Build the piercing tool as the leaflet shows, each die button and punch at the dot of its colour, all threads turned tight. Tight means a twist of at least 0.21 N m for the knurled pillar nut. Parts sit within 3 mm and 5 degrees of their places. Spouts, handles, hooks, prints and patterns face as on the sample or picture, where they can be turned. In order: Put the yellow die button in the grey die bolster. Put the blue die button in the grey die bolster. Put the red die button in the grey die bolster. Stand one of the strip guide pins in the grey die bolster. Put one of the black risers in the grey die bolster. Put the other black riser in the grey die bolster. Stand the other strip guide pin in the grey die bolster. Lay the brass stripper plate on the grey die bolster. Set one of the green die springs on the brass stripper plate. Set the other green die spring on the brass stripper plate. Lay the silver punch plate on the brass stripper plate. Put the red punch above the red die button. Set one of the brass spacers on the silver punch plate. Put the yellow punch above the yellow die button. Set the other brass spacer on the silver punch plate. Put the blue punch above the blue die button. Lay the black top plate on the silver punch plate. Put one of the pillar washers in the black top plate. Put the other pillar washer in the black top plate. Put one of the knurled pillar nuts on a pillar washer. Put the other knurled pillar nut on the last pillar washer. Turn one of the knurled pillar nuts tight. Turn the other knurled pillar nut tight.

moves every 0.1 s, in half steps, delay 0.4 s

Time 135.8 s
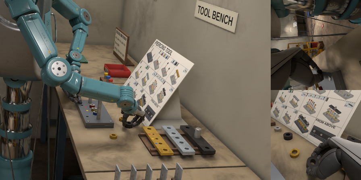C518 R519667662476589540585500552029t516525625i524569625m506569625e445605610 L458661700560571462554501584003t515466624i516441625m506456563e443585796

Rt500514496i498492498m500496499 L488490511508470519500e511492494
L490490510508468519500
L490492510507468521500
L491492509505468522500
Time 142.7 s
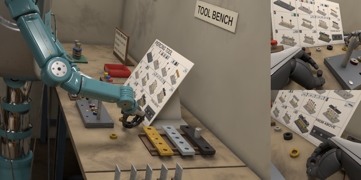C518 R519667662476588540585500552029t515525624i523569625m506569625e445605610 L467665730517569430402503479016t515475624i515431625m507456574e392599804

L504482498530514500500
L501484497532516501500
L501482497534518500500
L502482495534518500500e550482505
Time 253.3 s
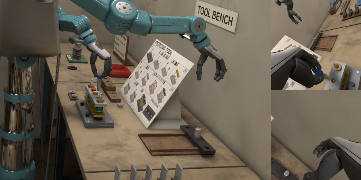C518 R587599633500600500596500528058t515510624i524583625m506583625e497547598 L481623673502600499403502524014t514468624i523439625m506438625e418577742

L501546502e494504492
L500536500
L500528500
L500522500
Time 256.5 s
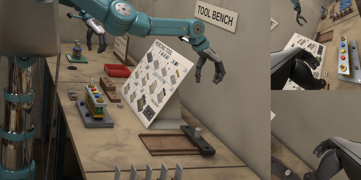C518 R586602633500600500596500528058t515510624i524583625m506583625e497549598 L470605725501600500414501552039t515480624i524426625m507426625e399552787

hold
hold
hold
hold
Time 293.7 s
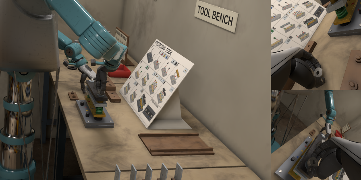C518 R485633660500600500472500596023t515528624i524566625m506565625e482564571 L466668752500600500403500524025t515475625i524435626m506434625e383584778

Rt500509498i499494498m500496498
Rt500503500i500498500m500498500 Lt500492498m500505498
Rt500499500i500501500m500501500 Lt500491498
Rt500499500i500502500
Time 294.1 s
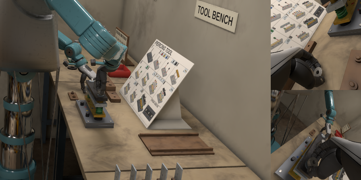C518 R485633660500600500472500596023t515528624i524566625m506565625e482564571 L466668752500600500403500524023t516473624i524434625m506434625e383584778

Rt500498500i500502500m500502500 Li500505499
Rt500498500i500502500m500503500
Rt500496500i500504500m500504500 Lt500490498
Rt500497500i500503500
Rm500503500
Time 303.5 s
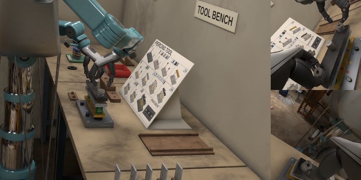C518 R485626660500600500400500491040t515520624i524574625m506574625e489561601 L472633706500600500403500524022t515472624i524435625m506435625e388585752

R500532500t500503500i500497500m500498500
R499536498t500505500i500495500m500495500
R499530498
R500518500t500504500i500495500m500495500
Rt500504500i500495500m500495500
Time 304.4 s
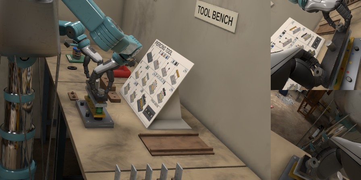C518 R485634660500600500400500491028t515525624i524568625m506568625e488564604 L472633706500600500403500524022t515472624i524435625m506435625e388585752

R502500499500506500500t501514497i499496498m500496498 L500500500500508500500t501487497i498507498m501506498
R500502500500540500500t501517496i499493498m499493497 L499500498500546500500i498508498m501507498
R498502501500576500500t501515496 L499502498499586503500t501486496
R500502500500594500500t502515496i499492498m500493497e472498426 L497502499499604503500
R500502500500596500500m500493498 L498502501498606501500
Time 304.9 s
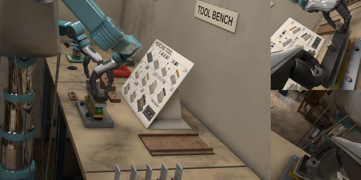C518 R485634660500600500400500491025t515525624i524565625m507566625e488564603 L472633706500600500403500524022t515472624i524435625m506435625e388585752

R499502498500594500500 L498502501498604501500
R499502498500594500500 L498502501498604501500
R500502500500596500500 L498502501498608501500
R500502500502598499500 L499502498500610500500
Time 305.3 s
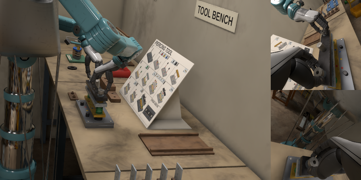C518 R485634660500600500407500536022t515528624i524564625m506565624e484564593 L472633706500600501428499569022t515472624i523436625m507435625e398575765

R499502498502598499500 L499502498501612502500
R499502498500598500500 L497502499501612502500
R498502501501598502500e406546484 L497502499501612502500
R499502503500600500500 L497502499500608500500
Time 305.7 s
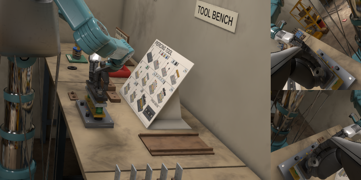C518 R485634660500600499453501588022t514528624i524564625m506565625e476563578 L472633706500600500496500600022t515472624i523435625m507435625e416566766

R498502501499602498500 L497500499500574500500
R500502500499602498500
R500502500499602498500 L497500499500506500500
R500502500497602499500
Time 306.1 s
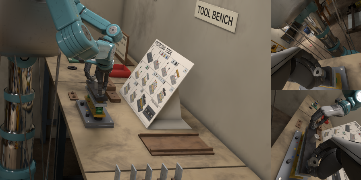C518 R485634660499600500522500598022t514527624i524564625m506565625e461567570 L472634706500600500570500571022t516472624i523435625m507435625e433560750

R499502498498600501500e399540617
R499502498498598501500t504513497i499494499m500494498e456526596 Lt500487497i499505499m500505498
R500500500497570499500t501505499i499497499m500498499e500516555 L499500498501502502500t500495499i500502499m500502499
Rt499500500i500500499m500501500 L499500498t501500500i500499500m500499500
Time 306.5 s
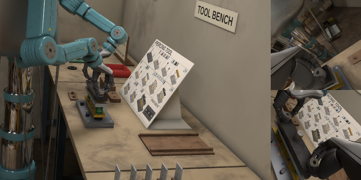C518 R485634660500600501582499557022t514527624i524564625m506565625e433581581 L472633706500600499590500544022t516473624i523436625m507435625e438558742

R500500500500474500500t499499500i500501500m500501500e533494460 L499500498502466499500t501501500i500499500m500499500
R500500500500426500500t500499500i500502500m500502500 L497500499502422499500t500501500i500498500m500498500
R500500500500400500500t500498500i500502500m500502500 L500500500500396500500t500502500i500498500m500498500
R498500501501392502500t500497500i500503500m500504500 L500500500500390500500t500502500i500497500m500497500e427526589
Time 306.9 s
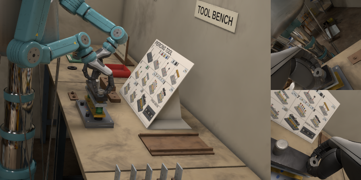C518 R485634660500600500600500496023t515527624i524564625m506565625e420588599 L472633706499600499590501544023t515473624i523436625m507435625e438558741

R498500501501392502500m500503500 L500500500499390498500
R498498501501392502500t500499500i500503500 L500500500497390499500t500501500m500498500
R498498501501394502500m500501500 L500500500497392499500i500498500m500498500
R501500497501398502500t501500500 L501498497497394499500
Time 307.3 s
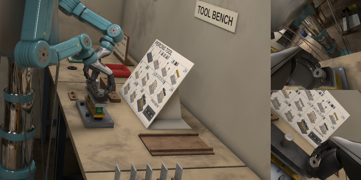C518 R486634660501600500593499536027t514525624i524567625m506567625e432583584 L472633706500600501561500579027t515476624i523433625m507433625e431562752

R503500496501404502500i499501500 L501498497499400498500e417540510
R505498497501408502500 L499498498499406498500
R504498498501410502500 L500500500500406500500
R501498502501404502500 L500500500500402500500
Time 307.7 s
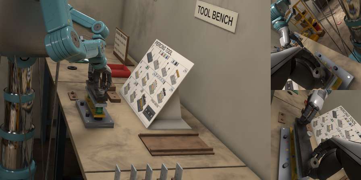C518 R485634661500600500540500592032t514523624i524570625m506570625e459568570 L472634706499600501485499599031t515477624i523431625m507430625e414567767

R499498503501400502500 L502500499500396500500
R499496503503396501500 L502500499502392499500
R499498503501394502500t500504500i500497500m500496500 L500500500502390499500t500496500i500503500m499504500
R501498502500394500500t500505500i500496500m500495500 L500500500502390499500t500495500i500504500m499505500
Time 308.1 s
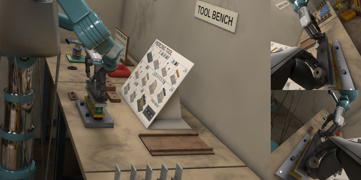C518 R485634660501600499473501596033t515523624i524571625m506570625e478557574 L472633706499600500424499565033t515477624i523430625m507429625e397576765

R501498502500408500500t500505500i500496500 L498502501503404501500t500495500m500505500
R501500502498452501500t500499500i500496500m500495500 L497502499503448501500t500501500i500504500m500505500
R501500502498492501500t500499500i500496500m501500500 L499500498503490501500t500501500i500501500m500499500
R500500500499510498500i500496500 L499502498501508502500t500495499m500502499
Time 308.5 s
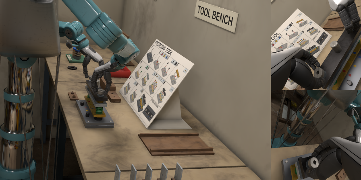C518 R485634660500600500414500552032t515523624i523570625m506570625e487559589 L472633706500600499400500493031t515477624i523430625m507430625e385588744

R500500500499524498500t500505499i500499500m500498499 L499502498500524500500t501488497i499503499m500505498
R500502500500556500500t500510498i499497499m499494498 L499502498500560500500t501488497i499504499
R500502500500586500500t501510498 L499500498500590500500i500505499
R500500500500600500500t501511497i499496498 L499500498498602501500i500506499m500506498e528466625
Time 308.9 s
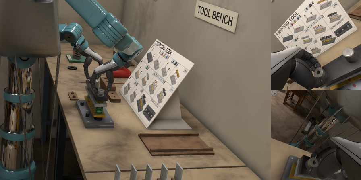C518 R485634660500600500401500514026t515525625i524566625m506566626e490560599 L472633706500600500412500453026t515475624i524434625m506434626e384590728

R500500500500602500500t502512497i499495498m500494498 L499500498498606501500t500489498
R502500499500602500500t502513497i499494499m500493498 L499500498498606501500
R500500500503600501500t501514496i499493498 L499500498498602501500t501487496i499506498m500507497
R500500500503594501500m500492497 L499500498498596501500t501486496m500508497
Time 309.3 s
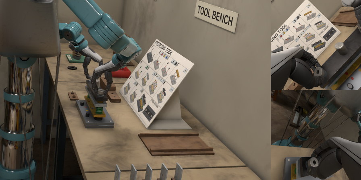C518 R485634660500600500414501550023t515527624i523565625m506565625e486560589 L472633706500600501400500491023t516472624i523434625m506434625e384589741

R500500500500588500500e439524467 L499500498499592503500i499506498
R498500501500590500500t501512497i499494499m500493498 L497500499499594503500e574460504
R498500501500596500500t501513497 L497500499498600501500
R500500500500602500500t502514496i499494498m500492497 L497500499498604501500
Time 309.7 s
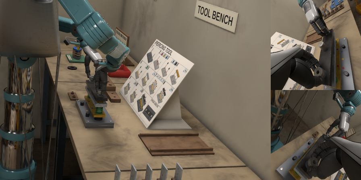C518 R485634660500600499471501596022t515528624i523565625m506565625e478557575 L472633706500600501423500563022t515472624i524435625m506435625e397577764

R500500500499604498500 L497500499498606501500
R502500499499604498500 L497500499498608501500
R500500500499604498500 L497500499500608500500
R500500500499604498500 L497500499500606500500
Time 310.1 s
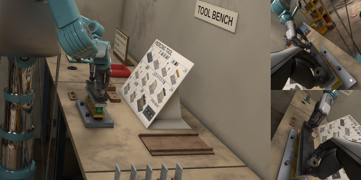C518 R485634660499600500536500593023t514527624i523565625m506565625e463565570 L472633706500600501482499598022t515472624i524434625m507435625e413567767

R499500498498602501500 L497500499500602500500
R497500499498570501500t500513497i499495499m500494498 L497500499503570501500
R498500501497528499500t500510497i500496499m500495498 L497500499503530501500
Rt500510498
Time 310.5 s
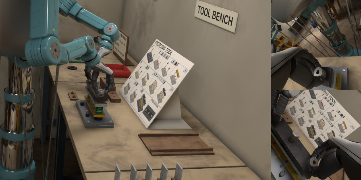C518 R485634660500600501590500543022t515527624i523565625m506564625e436581581 L472633706500600500557500582022t515472624i524435625m507435625e430562754

R500500500500500500500
Ri499496499
Rt500509498m500496498 Lt502487497i499504499m500505498
R497500499500502500500t500504499i500499499m500498499 L497500499500502500500t501495499i500502500m500502499
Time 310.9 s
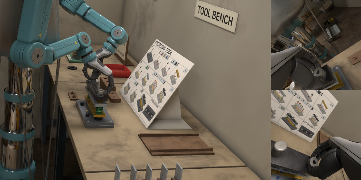C518 R485634660500600500600500494023t516527624i524565625m507565625e423588598 L472633706499600500590501545022t515472624i524435625m507435625e438558741

R497500499500500500500t500499500i500501500m500501500 L497500499500500500500t500501500i500499500m500499500
R500500500500468500500i500501500m500501500e528490458 L497502499500466500500i500499500
R500500500500426500500t500498500i500502500m500501500 L498502501501422497500t500501500i500498500m500498500e461520572
R500500500500400500500t500498500i500502500m500502500 L498502501502396499500t500501500i500497500m500497500
R498500501500394500500t500497500i500503500m500503500 L500500500500390500500t501502500i500497500m500497500
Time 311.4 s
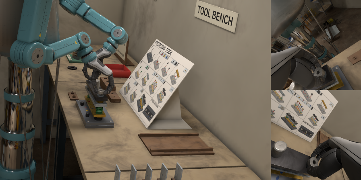C518 R485634660500600500600500493023t516527624i524565625m507565625e423588598 L472633706499600500590501543023t515473624i524435625m507435625e438558741

R499500503501394502500m500503500 L500500500499388498500
R498500501501394502500t500499500m500503500 L501500502499388498500e414522573
R500500500501394502500i500501500 L501500502497390499500m500498500
R501498497501398502500 L499500498497394499500i500499500
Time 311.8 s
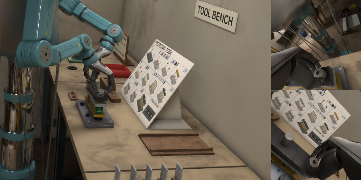C518 R485634660500600500593500537028t516524624i524568625m507567625e434583583 L472633706500600501561500579028t515476624i524433625m507433625e431562752

R503498496501404502500 L501498497499400498500e413544507
R504498498501410502500 L501496497499406498500i500499500
R504500498501410502500 L500498500499404498500
R503498501501404502500 L500500500499400498500
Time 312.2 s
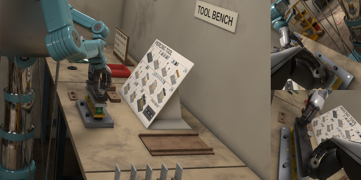C518 R485634661501600499540501592032t516523624i524570625m507570625e460567570 L472634706499600501485499599031t515477624i524431625m507431625e414567767

R500498504501400502500 L500500500500396500500
R499498503501396502500 L503500501502394499500
R498500501501394502500t500504500i499498500m500496500 L503500501502392499500t500496500i500503500m500503500
R500500500500394500500t500505500i499497500m500495500e540506588 L500500500502390499500t500495500i500504500m500505500
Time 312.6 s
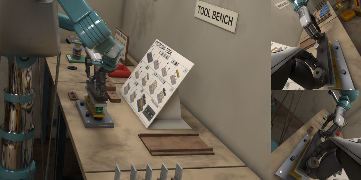C518 R485634660501600499473501596033t516523624i524570625m507571625e479556575 L472633706499600500424499565033t515477624i524430625m507429625e397576764

R501500502500408500500 L498500501503404501500t500495500
R501498502498452501500t499499500i500497501m500495500 L498500501503448501500t500495500i500504500m500505500
R501500502497492499500i500497501m499500500 L499500498502490499500t500500499i500504500m500499500
R498500501499508498500i500496500 L497500499502508499500t501495499i500501500m500502499
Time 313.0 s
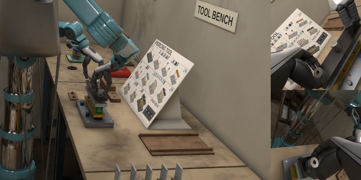C518 R485634660500600501414500552031t516523624i524570625m507570625e487558589 L472634706499600499400499494031t515477624i524430625m507430625e385588743

R500500500500522500500t500501500i500499500m500499500 L499500498503524501500t501489497i499503499m500504498
R500502500500556500500t500507499i500497499m500496499 L500500500501560502500t501489497m500506498
R500502500500588500500t501509498i500496498m500495498 L500500500498590501500i499505498e512480612
R500500500500600500500m500495498 L500500500497604499500t500490498i499505499
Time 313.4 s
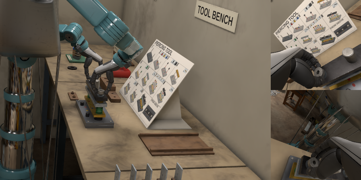C518 R485634660500600500401500515027t515525624i524566626m507566626e491558599 L472633706500600499412500453025t515474625i524434625m507434626e384590727

R502500499500602500500t502509498i499496499m500495498 L501500497499606498500t500488497i499506498m499506498
R502500499500600500500t502510498i499495499m500494498 L499500498498604501500t500487497i499507499m499507498
R500500500502598499500t502512497i499494499m500493498 L499500498498600501500t501485496i499507498
R500500500502594499500t502513496i499493498m500492497e437520450 L500500500498596501500
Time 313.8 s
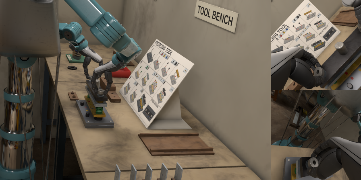C518 R485634660500600500414500550024t514526624i524564625m506565625e488558590 L472634706499600500400499491023t516471624i524434625m507434625e384589741

R499500498502590499500t502514496 L499500498498594501500
R497500499500592500500e405552475 L499500498498596501500
R498500501500598500500m499492497 L499500498499602503500t501487497i499506499e578468481
R500500500500604500500 L499500498498606501500
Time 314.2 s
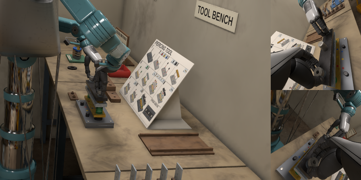C518 R485634660500600499470501595023t515527624i524564625m507565625e480556576 L472634706500600501422500562022t515471624i524434625m506434625e396577763

R500498500499604498500 L498500496498606501500t500486496i499507498
R500498500499604498500 L499500498500606500500
R500500500499604498500 L497500499500606500500
R499500498499604498500 L496500497500606500500
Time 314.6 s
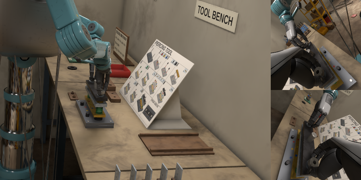C518 R485634660499600500536500593022t514527624i524564625m507565625e461567570 L472634706500600501482499598022t516471624i524434625m506434625e413567767

R499500498497600499500t503512498i499494499m500494498e418540614 L498500496500604500500t501487497i499505499
R499498498497570499500t501505499i499498499m500497499e463522579 L499500498500574500500t500494499i500502500m500502499
Rt499500500i500500499m500501500 Lt500499500i500499500m500499500
R500500500500474500500t499499500i500501500m500501500 L497500499502474499500t500501500i500499500m500498500
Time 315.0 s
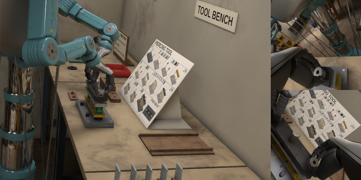C518 R485634660500600501591500542022t515527624i524564625m506565625e434582582 L472634706500600500556500583022t515472624i523435625m506435625e430563754

R498500501500426500500t499498500i500501500m500502500 L497502499502424499500t500501500i500498500m500498500
R498500501500400500500i500502500m500503500e590456384 L499502498500396500500t500501500i500497500m500497500e441526586
R499500503500392500500t499498500i500502500m500503500 L500500500500390500500t501502499i500497500m500497500
R498500501501390502500t500499500i500502500 L500500500498388501500i500499500
